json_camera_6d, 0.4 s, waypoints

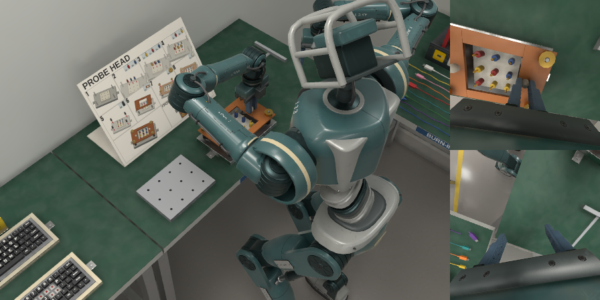R 304 -298 1803, 0 62 78, -100 -6 6, 80. L 86 -139 1753, 1 63 78, 68 -58 46, 14. Base. Camera 1357, -1 -62 -78
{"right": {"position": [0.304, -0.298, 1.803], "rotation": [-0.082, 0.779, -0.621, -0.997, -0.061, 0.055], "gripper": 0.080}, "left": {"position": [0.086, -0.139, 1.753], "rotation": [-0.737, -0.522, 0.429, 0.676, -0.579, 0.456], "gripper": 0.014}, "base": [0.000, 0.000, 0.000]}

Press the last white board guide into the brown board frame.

{"right": {"position": [0.304, -0.298, 1.803], "rotation": [-0.082, 0.779, -0.621, -0.997, -0.061, 0.055], "gripper": 0.080}, "left": {"position": [0.086, -0.132, 1.762], "rotation": [-0.736, -0.523, 0.430, 0.677, -0.578, 0.456], "gripper": 0.000}, "base": [0.000, 0.000, 0.000]}
